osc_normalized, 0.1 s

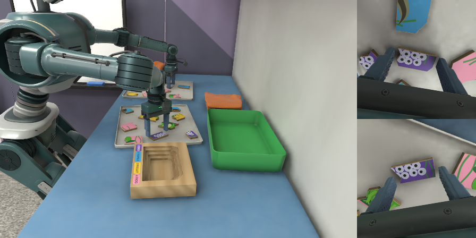R 397 -58 30, 0 0 -100, -83 -56 0, 73. L 492 576 23, 0 0 -100, -39 -92 0, 72. Base. Camera 388 -971 498, 9 90 -42, 100 -9 3

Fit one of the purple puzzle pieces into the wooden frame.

[-0.001, 0.000, -0.015, 0.000, 0.000, 0.000, -0.33, 0.003, 0.003, -0.002, 0.000, 0.000, 0.000, 0.00, 0.000, 0.000, 0.000]
